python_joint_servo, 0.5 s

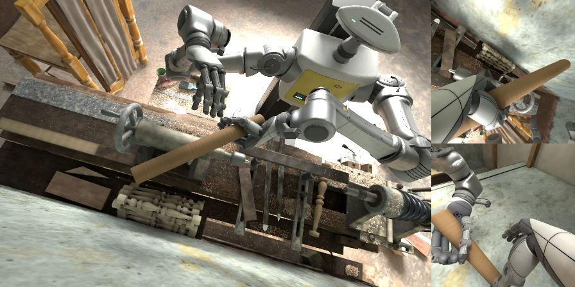R joints 26 72 42 132 81 -66 6, 491 -416 1260, 85 13 -51, 39 49 78, 98, tips 9 -6 133, 25 108 135, 7 108 135, -11 108 131. L joints 113 20 -61 93 96 -51 164, 480 -364 1190, -27 -95 -13, -48 2 87, 0, tips 18 -48 130, 25 -59 133, 6 -56 132, -11 -58 131. Torso joints 548. Camera 729 -383 1717, -33 2 -95, -25 96 11
right.servo_j([0.449, 1.255, 0.738, 2.297, 1.412, -1.154, 0.097])
right.gripper.move(0.098)
right.move_thumb(0.009, -0.006, 0.133)
right.move_index(0.025, 0.108, 0.135)
right.move_middle(0.007, 0.108, 0.135)
right.move_ring(-0.011, 0.108, 0.131)
left.servo_j([1.967, 0.346, -1.056, 1.615, 1.683, -0.897, 2.870])
left.gripper.move(0.000)
left.move_thumb(0.018, -0.048, 0.130)
left.move_index(0.025, -0.059, 0.133)
left.move_middle(0.006, -0.056, 0.132)
left.move_ring(-0.011, -0.058, 0.131)
torso.move(0.548)

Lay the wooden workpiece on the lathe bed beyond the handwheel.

right.servo_j([0.465, 1.199, 0.558, 2.285, 1.298, -1.061, 0.115])
right.gripper.move(0.075)
right.move_thumb(0.011, 0.006, 0.133)
right.move_index(0.025, 0.095, 0.135)
right.move_middle(0.007, 0.098, 0.135)
right.move_ring(-0.011, 0.096, 0.131)
left.servo_j([1.968, 0.348, -1.058, 1.620, 1.674, -0.894, 2.871])
left.move_thumb(0.009, -0.060, 0.125)
left.move_index(0.022, -0.045, 0.127)
left.move_middle(0.006, -0.055, 0.132)
